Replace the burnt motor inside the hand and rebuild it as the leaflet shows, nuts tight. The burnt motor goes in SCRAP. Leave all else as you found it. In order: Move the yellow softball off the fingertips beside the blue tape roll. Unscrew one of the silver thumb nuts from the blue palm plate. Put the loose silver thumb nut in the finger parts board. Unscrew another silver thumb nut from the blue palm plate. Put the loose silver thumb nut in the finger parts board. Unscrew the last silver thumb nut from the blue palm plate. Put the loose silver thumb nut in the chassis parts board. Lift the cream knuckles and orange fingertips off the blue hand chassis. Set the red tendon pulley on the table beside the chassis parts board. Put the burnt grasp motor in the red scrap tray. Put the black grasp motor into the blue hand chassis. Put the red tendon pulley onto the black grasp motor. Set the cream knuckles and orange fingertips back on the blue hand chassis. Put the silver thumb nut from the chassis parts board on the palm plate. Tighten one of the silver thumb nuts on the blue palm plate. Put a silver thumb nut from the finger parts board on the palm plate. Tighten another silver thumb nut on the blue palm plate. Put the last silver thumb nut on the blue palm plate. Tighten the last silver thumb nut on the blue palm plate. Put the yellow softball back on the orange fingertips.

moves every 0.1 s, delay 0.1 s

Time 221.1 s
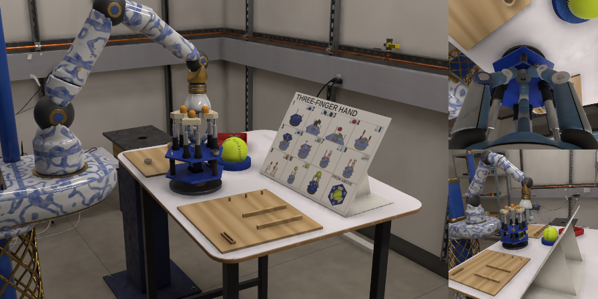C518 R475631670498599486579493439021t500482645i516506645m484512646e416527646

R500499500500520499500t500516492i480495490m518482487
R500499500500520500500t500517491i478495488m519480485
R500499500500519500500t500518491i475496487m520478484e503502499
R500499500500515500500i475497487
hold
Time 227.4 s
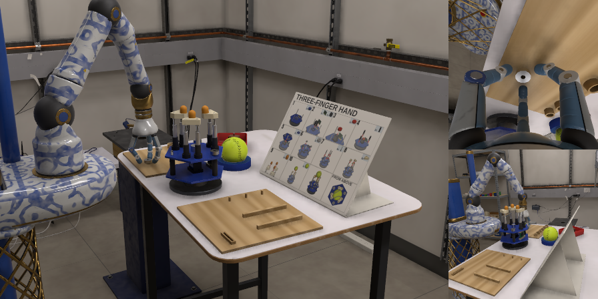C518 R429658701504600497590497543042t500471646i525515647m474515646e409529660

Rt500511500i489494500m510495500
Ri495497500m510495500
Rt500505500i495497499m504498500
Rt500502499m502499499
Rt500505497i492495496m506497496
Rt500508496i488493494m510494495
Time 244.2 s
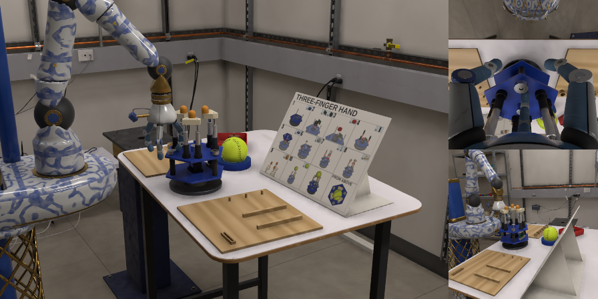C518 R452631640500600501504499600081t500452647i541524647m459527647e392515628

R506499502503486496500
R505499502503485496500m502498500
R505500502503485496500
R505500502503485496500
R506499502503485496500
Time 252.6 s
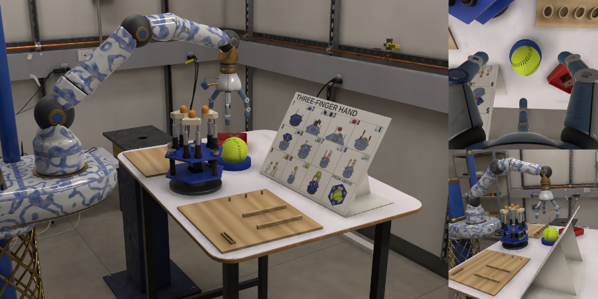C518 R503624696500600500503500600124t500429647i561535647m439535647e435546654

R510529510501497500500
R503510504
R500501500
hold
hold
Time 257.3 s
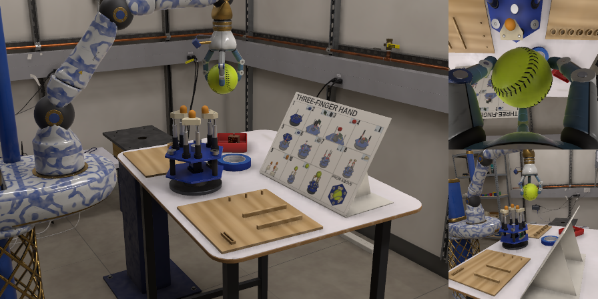C518 R494579667501600500506500600091t500444647i546526647m455525647e419526637

R466499471
R462505470500501501500m518492498
R460509468
R469508475499501500500
R485503489
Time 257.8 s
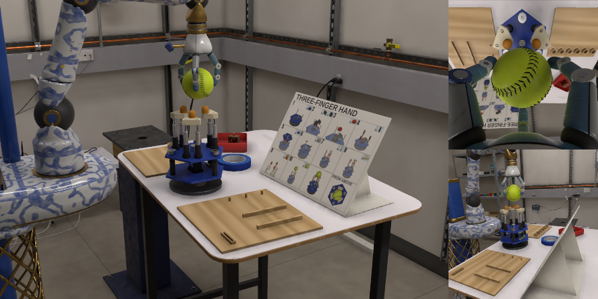C518 R475582651501600501508499600091t500444647i546526647m455525647e396516629

hold
hold
R500499500500500501500
hold
hold
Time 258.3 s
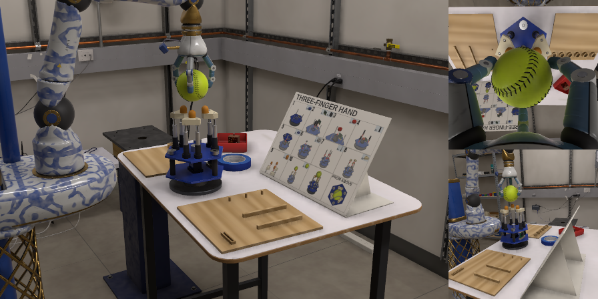C518 R474583651500600500508500600091t500444647i546526647m455525647e396516629

R500509502
R500518503
R500516502
R500509501
R500506500
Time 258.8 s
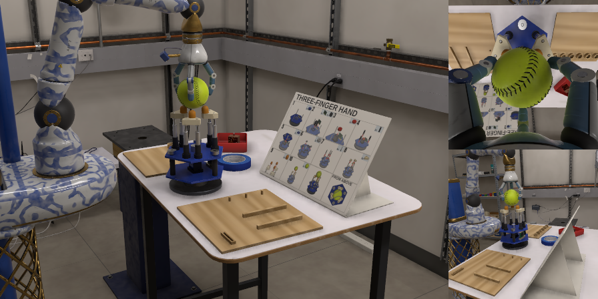C518 R474589652500600500508500600091t500444647i546526647m455525647e397516629

R500506500
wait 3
R500500500t500508500i486494499m513494499
Rt500503500i495498500m504498500
Rt500499500i501500500m499500500
Rt500499500i501501500m499501500
Rt500498500i502501500m499501500
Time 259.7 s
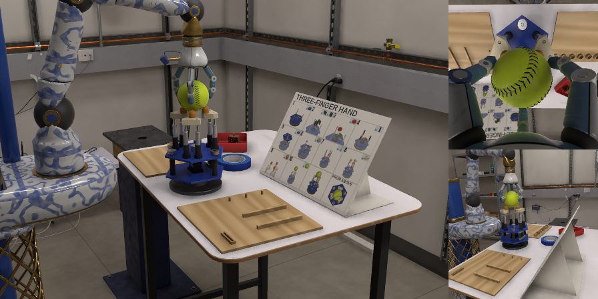C518 R474591652500600500508500600094t500442647i548526647m454526647e397516629

Rt500498500i502501500m498501500
Rt500495500i505503500m494504500
Rt500490500i509506500m489507500
Rt500486500i513508500m486509500
Rt500490500i511507500m489507500
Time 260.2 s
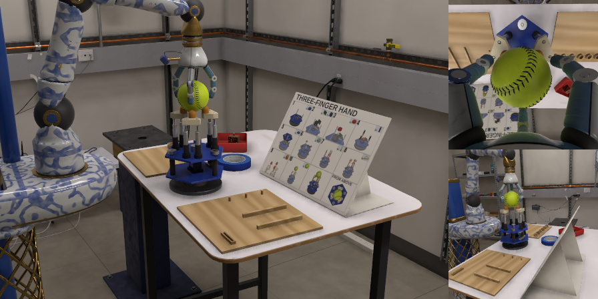C518 R474591652500600500508500600111t500434647i555531647m446531647e397516629

Rt500496500
hold
hold
hold
R500497500
R500481500
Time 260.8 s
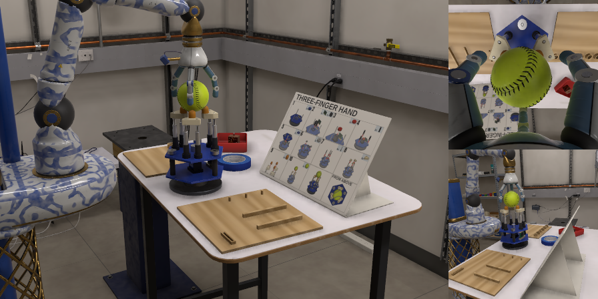C518 R474591652500600500508500600129t500427647i563536647m437536647e397516629

R499464500
R493460498
R486465496
R473473491
R460480487
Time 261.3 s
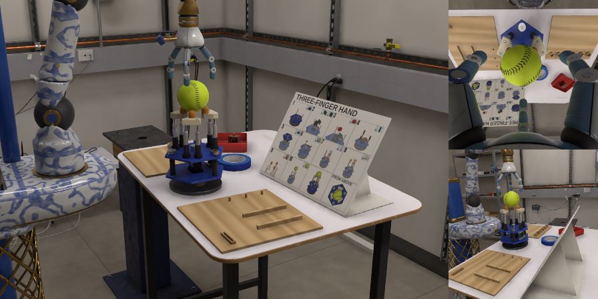C518 R469573650500600500508500600129t500427647i563536647m437536647e389514627

R453483485
R454486486
R472492492
hold
R501500500
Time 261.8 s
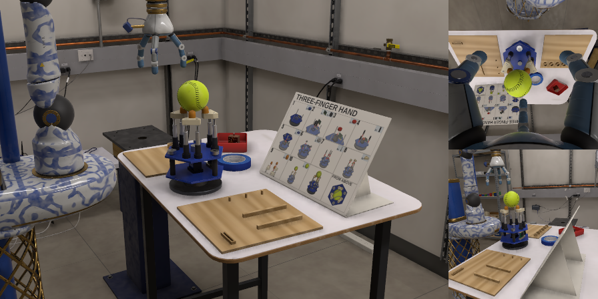C518 R449566645501600500508500600129t500427647i563536647m437536647e371513625

hold
hold
R500500500
hold
hold
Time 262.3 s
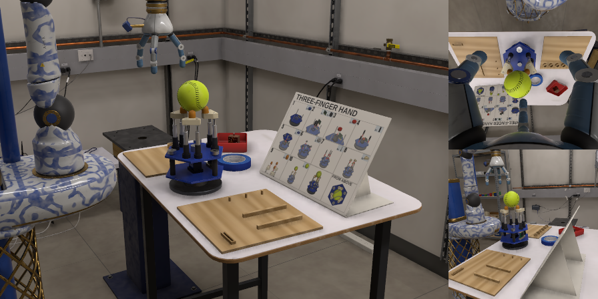C518 R450566645500600500508500600129t500427647i563536647m437536647e371513625

hold
hold
hold
hold
hold
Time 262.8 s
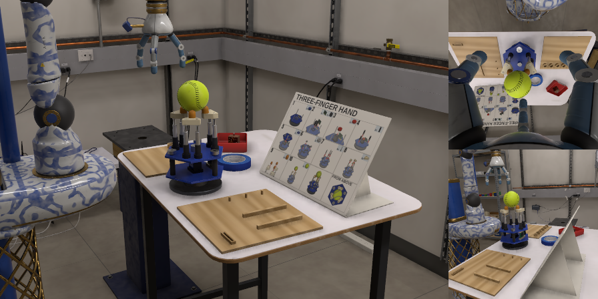C518 R449566645500600500508500600129t500427647i563536647m437536647e371513625

done
